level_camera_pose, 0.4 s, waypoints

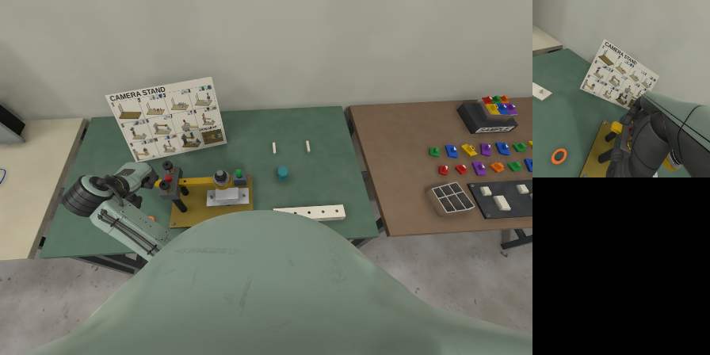R -388 700 343, 0 100 0, 6 0 100, 31, tips 21 22 130, 21 92 133, 8 52 90, -13 49 79. Base. Camera 942, 0 87 49, 100 0 0
R403675336500600500506500600031t500500500i500500500m500500500r500500500 B500500500

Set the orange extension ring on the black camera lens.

R386708331500600500509500600032t500499501r500499500
